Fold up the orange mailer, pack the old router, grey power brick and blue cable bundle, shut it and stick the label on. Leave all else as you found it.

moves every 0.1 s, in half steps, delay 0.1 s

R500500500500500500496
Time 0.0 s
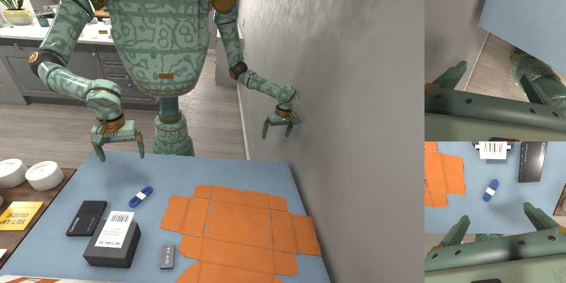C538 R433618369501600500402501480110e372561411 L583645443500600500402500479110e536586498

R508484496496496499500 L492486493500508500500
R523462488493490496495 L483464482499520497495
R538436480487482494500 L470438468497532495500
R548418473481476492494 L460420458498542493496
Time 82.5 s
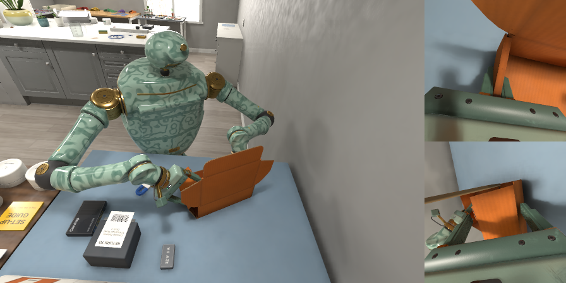C538 R492648362572567519439574471097e382627356 L543670385522587457410500456009e573635466

R519502506
R501514498501500496483
R491518495
R490518493500500500467
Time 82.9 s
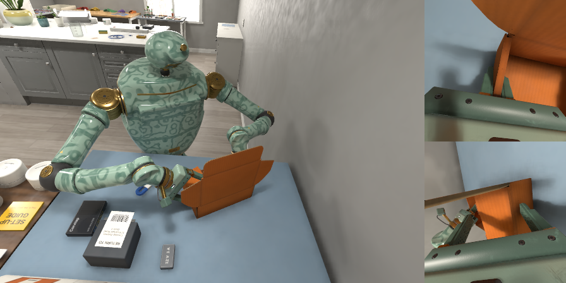C538 R495649363575564520442577472081e384629356 L543670385522587457410500456009e573635466

R492514493
R497510497499500502492
R500512500491502516500
R506514502482502532495
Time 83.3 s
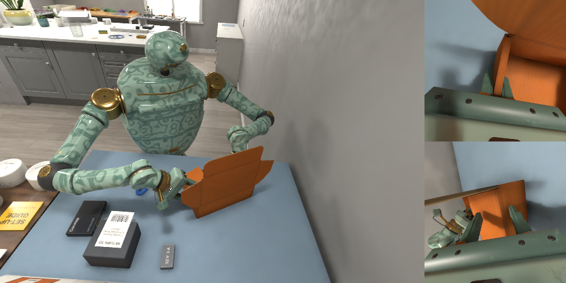C538 R493651362574565519441575472054e381630357 L543670385522587457410500456009e574635466

R506514500475504540500
R505516497472506542494
R503518497471508541500
R503518499469506539496
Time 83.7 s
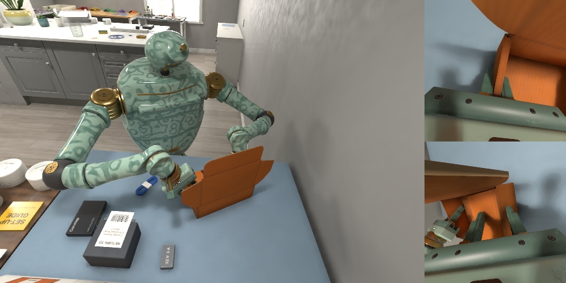C538 R493654362553585504422550462044e392622352 L543670385522587457410500456009e574635466

R501520498465506537500
R503524497464506535497
R501528496462504528500
R499534496464502522496
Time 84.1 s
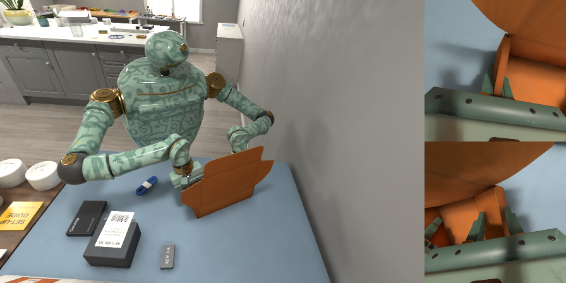C538 R493658362529593479411518458037e407612350 L543670385522587457410500456009e573635466

R497540495465502512497
R498542493467502505494
R494530494477500499500
R492522493492500500490
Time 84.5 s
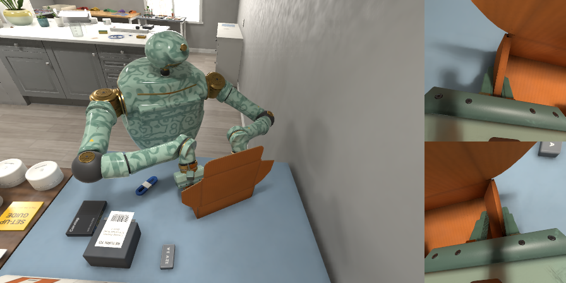C538 R492665361521587456410500457028e417611351 L543670385522587457410500456009e573635466

R488514492
R492512493501500503490
R492506493501500503490
hold
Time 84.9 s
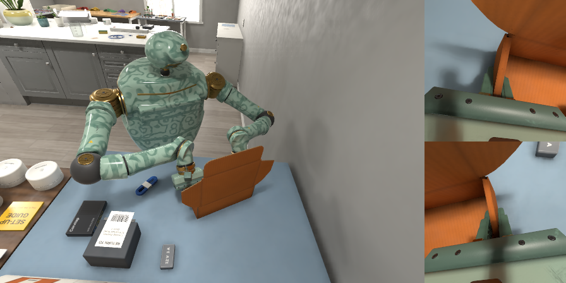C538 R491667360522586454410500456012e415613351 L543670385522587457410500456009e573635466

hold
hold
hold
hold
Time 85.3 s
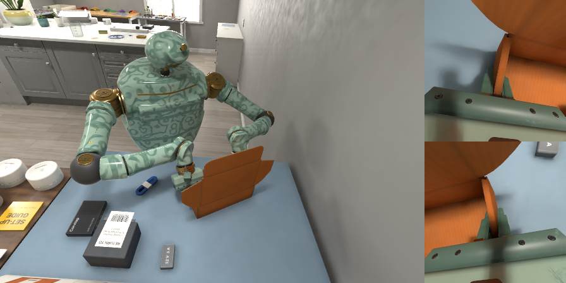C538 R490667360522586455410500456010e415613351 L543670385522587457410500456009e573635466

hold
hold
R501514498
R501524498
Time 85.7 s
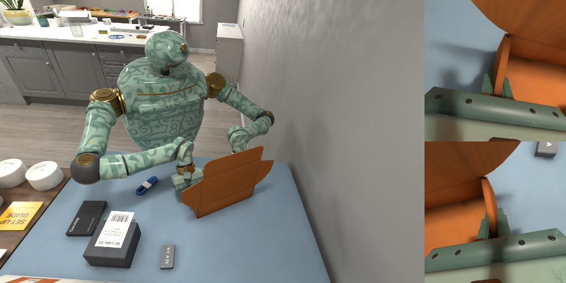C538 R490667360522586455410500457010e415613351 L543670385522587457410500456009e573635466

R501530498
R501532498
hold
R501528496
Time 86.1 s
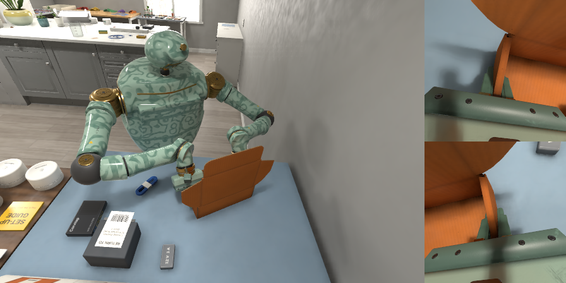C538 R490669360521587455410500457011e415614352 L543670385522587457410500456009e573635466

hold
hold
hold
R502528494
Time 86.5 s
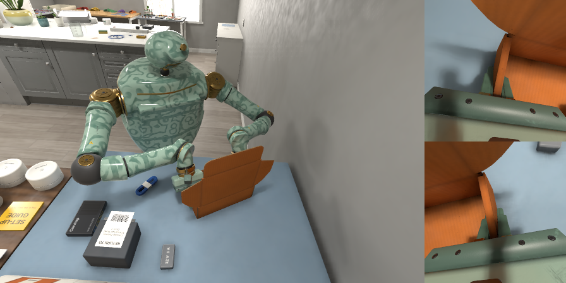C538 R490670361521587456410500457010e415614352 L543670385522587457410500456009e573636466

R502534494
hold
hold
hold
R504532495
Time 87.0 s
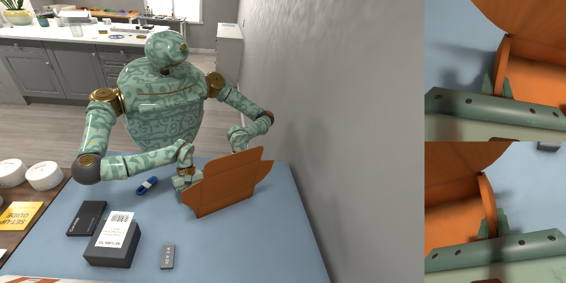C538 R490670361520588457410500457010e415614352 L543670385522587457410500456009e573636466

hold
hold
hold
hold
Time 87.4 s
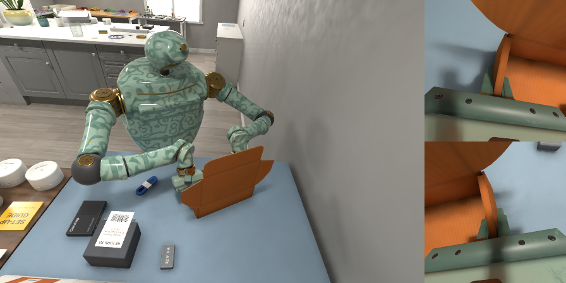C538 R490670361520588457410500457010e415615352 L543670385522587457410500456009e573636466

hold
R501516496496500499500 L501508496
R501502498498500499516 L501502496500500500517
R501498498 L501500496
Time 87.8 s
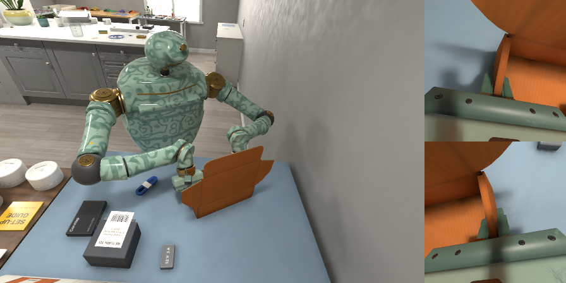C538 R490670361520589458410500457010e415614352 L543670385522588457410500456009e574636466

hold
hold
R499500502 L500500500
R498484508 L496484505
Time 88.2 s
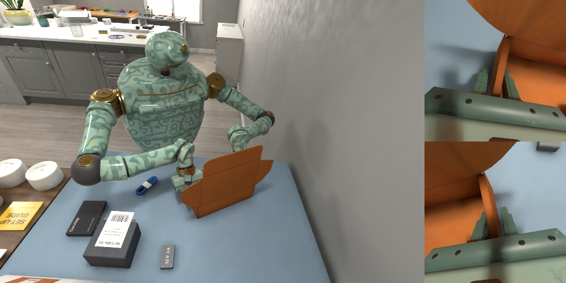C538 R490669361520588457410500457026e415614351 L544669385522588457410501456026e574635466

R494466513 L495466511
R492442519 L492444519
R489430524 L489430524
R488424526 L488424526
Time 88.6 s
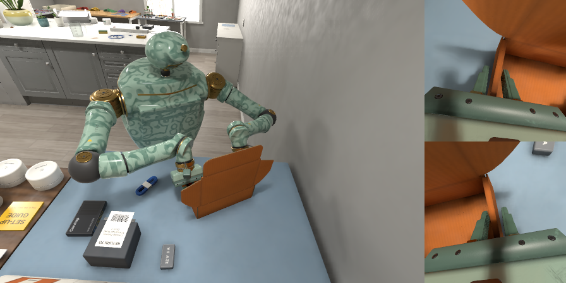C538 R489663363521588457410500457026e415609351 L542663387522587457410500456026e575632465

R485430522499496502508e494450498 L489422524
R464454508500472508500 L497410516
R438482491498446514508 L506396506e511430485
R422498480497434518500 L509390499
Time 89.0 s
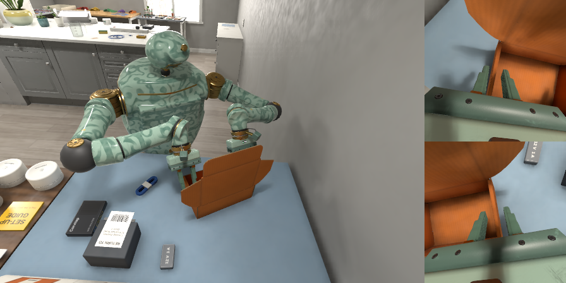C538 R485649367522588458413498450034e412599350 L541646392522587456410500456026e578619463

R420502480497432518508 L509390497
R424500483497432518500 L513388500
R421500484497430518508 L513386500
R419500483494430519500 L513386500e494424494
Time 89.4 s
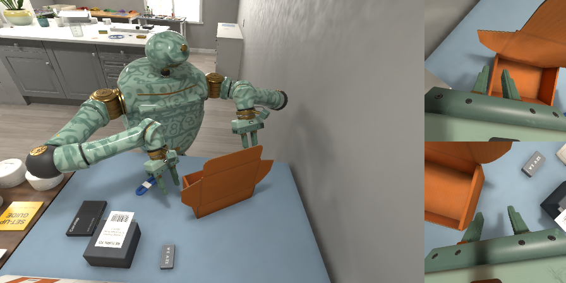C538 R469648363530590468448488416049e387606351 L543623391522587457410500456026e580602461

R420500482494430519508 L513392500e489430495
R420498482496430520500 L511406499e489438496
R419498483497430518508 L506428500e490450499
R417500483497430518500 L504460499e494472500
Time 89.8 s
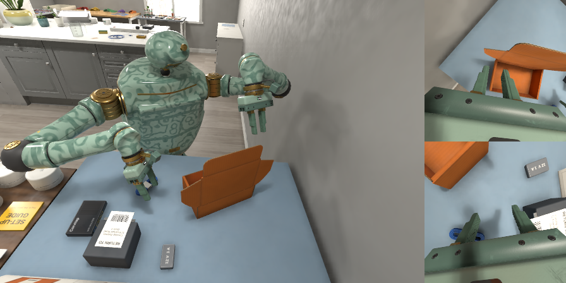C538 R452648359531593481497481402065e364608358 L546600391521588457410500456026e578587460

R418500481496430520508 Le498492499
R420498482496430520500
R418498481496430520508
R416498480497430518500
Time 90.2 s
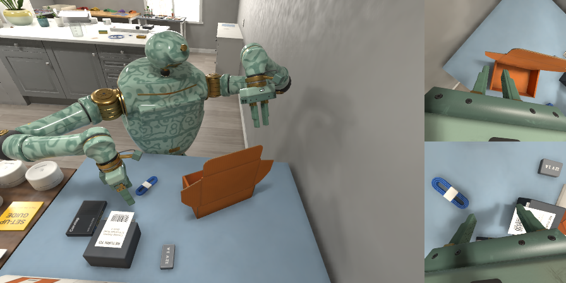C538 R435648355525596492547481414081e350606368 L546595391521588457410500456026e577584460

R415500482495430517508
R415500482495430517500
R416498480496430520508 L499500502
R417500478496430520500
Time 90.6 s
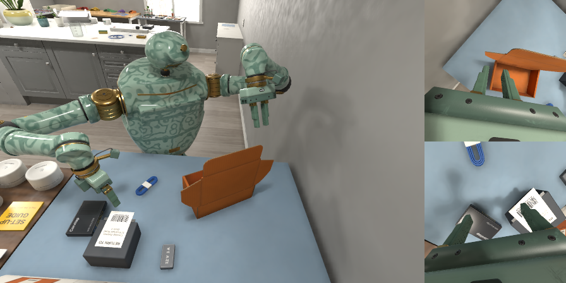C538 R417648351516599499585486448097e341604376 L546595391521588457410500456026e577584460

R419510479497432518504
R430538483497442516500
R447566488496458511500
R471572493498476506500
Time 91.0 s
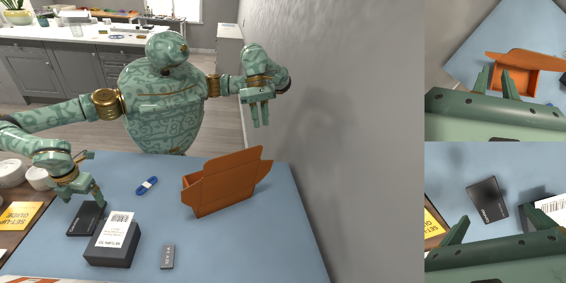C538 R401651347503600501600497493109e337602382 L546595391521588457410500456026e577584460

R490562497
R500538500
hold
hold
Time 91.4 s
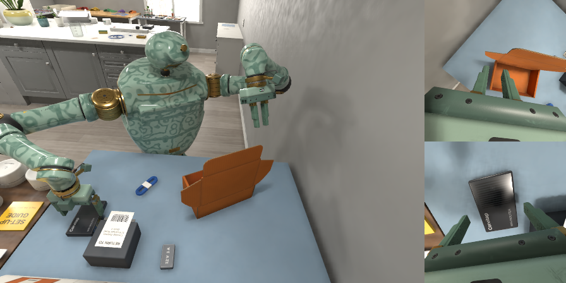C538 R397664346500600501600500504109e336603383 L546595391521588457410500456026e577584460

hold
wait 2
L499498504
hold
hold
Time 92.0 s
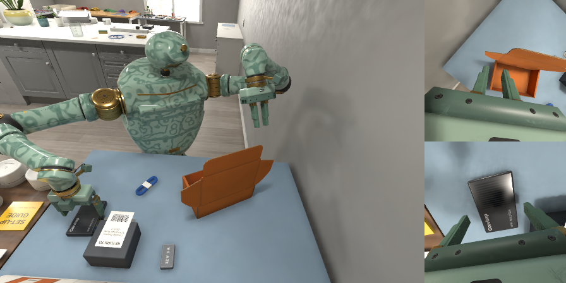C538 R397664346500600501600500504109e336603383 L546595391522588457410500456026e577584460

hold
R505502497
R508506496 L499500502
R507518498
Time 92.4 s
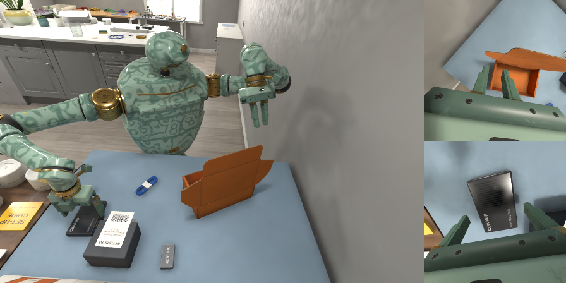C538 R398664345500600501600500504109e336603383 L546595391522588457410500456026e577583460

R503530499
R500538500
R499534502500498500500
R499520502
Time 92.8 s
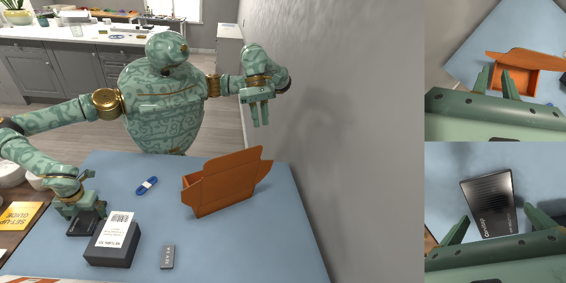C538 R399670345500600501600500504109e337604381 L546595391522588457410500456026e577583460

hold
R500500500
R500500500498500499460
R499500502500500500460
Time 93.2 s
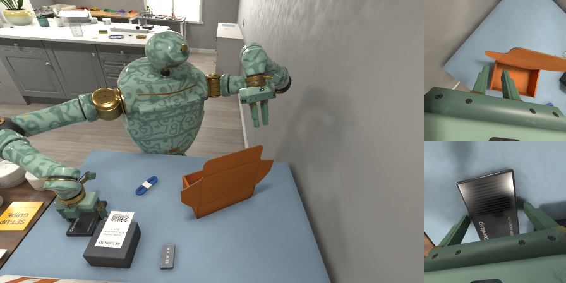C538 R399672345500600501600500504109e337605381 L546595391522588457410500456026e577583460

R499498502500500500460
R500498500500500500490
R500498500500500500490
R499498502500500500490
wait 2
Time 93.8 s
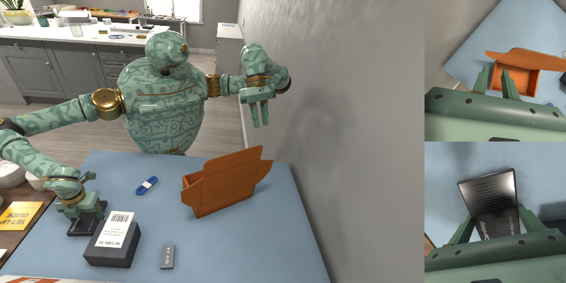C538 R399672345500600500600500504084e337605381 L546595391522588457410500456026e577583460

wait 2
R500472500
R500442500
R500412500
R506398502500502500500
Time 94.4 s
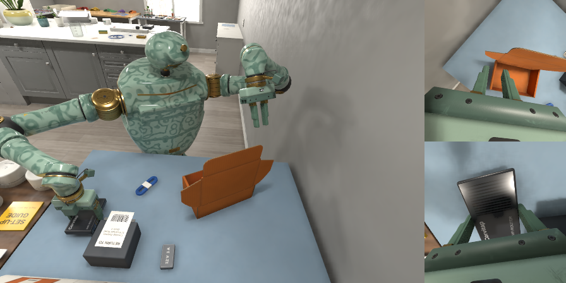C538 R399667345500600500600500504084e337604382 L546595391522588457410500456026e577583460

R528406511500508500500
R555430519499516502500
R582462527501522503500e550512438
R599486533500526500500
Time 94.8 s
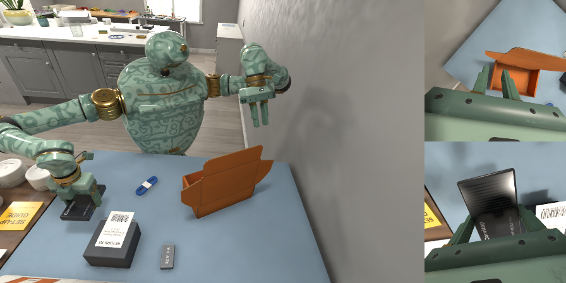C538 R404649347500600500600500498084e339603378 L546595392522588457410500456026e577583460

R605496534500528500500
R608498537501530498500
R608498537501530498500
R606500537501530498500
